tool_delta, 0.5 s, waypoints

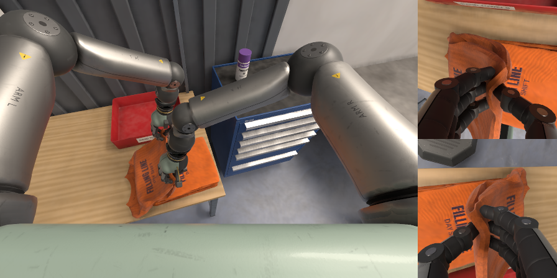R -147 617 230, -30 95 -10, -90 -32 -30, 6, tips 0 -18 145, 23 0 146, 0 6 147, -23 3 146. L -210 620 420, -30 95 -10, 90 31 30, 4, tips 0 15 144, 23 0 145, 0 -6 148, -23 0 145. Base. Head 0 57. Camera 1638, 0 84 54, 100 0 0

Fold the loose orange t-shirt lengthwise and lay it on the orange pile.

R498554517500502494494t500519492i500490495m500487494r500492496 L501437520500498495496t500482492i500506497m500514494r500507497 B507464474
